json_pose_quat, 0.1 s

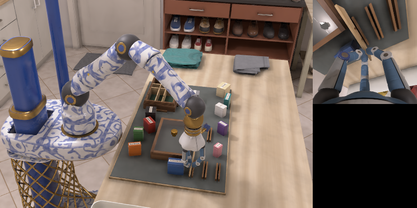R 560 -171 77, 0 0 -100, 50 -86 0, 0, tips 0 -6 146, 9 6 147, -5 2 146. Base. Camera 640 -1230 1038, -16 82 -55, 98 20 0
{"arm": {"position": [0.560, -0.171, 0.077], "rotation": [0.001, -0.965, -0.261, 0.000], "gripper": 0.000, "thumb": [0.000, -0.006, 0.146], "index": [0.009, 0.006, 0.147], "middle": [-0.005, 0.002, 0.146]}, "base": [0.000, 0.000, 0.000]}

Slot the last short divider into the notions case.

{"arm": {"position": [0.557, -0.160, 0.117], "rotation": [0.001, -0.961, -0.278, 0.000], "gripper": 0.023, "thumb": [0.000, 0.014, 0.132], "index": [-0.019, -0.011, 0.125], "middle": [0.019, -0.011, 0.125]}}
